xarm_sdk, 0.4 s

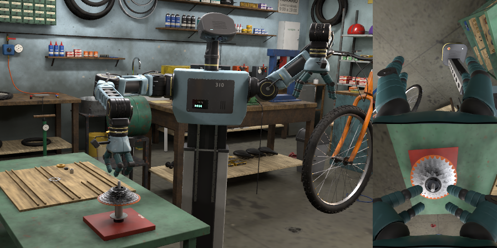R 580 -301 173, 2 1 -100, -84 -54 -2, 38, tips 19 -27 111, 19 27 111, -19 27 111, -19 -27 111. L 353 369 444, 0 0 -100, 0 -100 0, 112, tips 19 66 131, 19 -66 131, -19 -66 131, -19 66 131. Base. Camera 1946 -57 595, -98 -2 -17, -3 100 4
right.set_servo_cartesian([580.5, -300.5, 172.9, -178.9, -0.1, -57.5])
right.set_gripper_position(287)
right.move_thumb(18.5, -26.9, 111.3)
right.move_index(18.6, 27.0, 111.3)
right.move_middle(-18.6, 26.9, 111.2)
right.move_ring(-18.6, -27.0, 111.4)
left.set_servo_cartesian([352.7, 369.3, 443.9, 179.9, 0.1, 0.0])
left.set_gripper_position(850)
left.move_thumb(18.6, 66.1, 131.1)
left.move_index(18.6, -66.1, 131.0)
left.move_middle(-18.6, -66.1, 131.0)
left.move_ring(-18.6, 66.1, 131.1)
base.move(0.0, 0.0, 0.0)

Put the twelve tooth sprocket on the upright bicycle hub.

right.set_servo_cartesian([536.8, -338.0, 192.8, -179.1, 0.0, -57.3])
right.set_gripper_position(290)
right.move_thumb(18.5, -27.1, 111.4)
right.move_index(18.6, 26.9, 111.1)
right.move_middle(-18.6, 26.9, 111.1)
right.move_ring(-18.6, -26.9, 111.5)
left.set_servo_cartesian([352.6, 369.1, 444.0, 179.9, 0.2, 0.0])
base.move(0.1, 0.0, 0.0)
